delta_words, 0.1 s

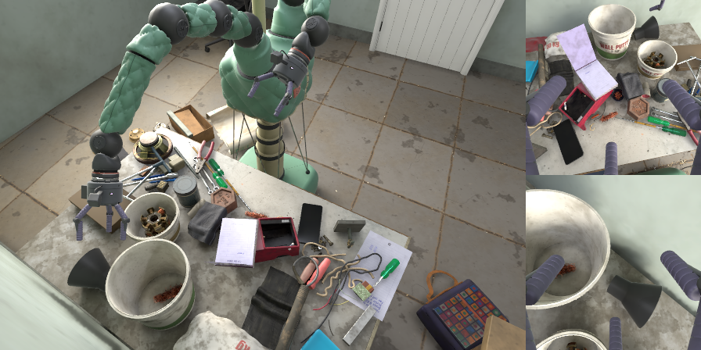R -439 749 416, -8 67 -74, -70 -56 -44, 102. L -10 588 716, -55 57 -61, -83 -40 38, 102. Camera 1023, -3 77 63, 100 4 0

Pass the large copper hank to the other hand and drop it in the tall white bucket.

R right 1 up 6 away 6 tipaway 0 L right 0 tipaway 0
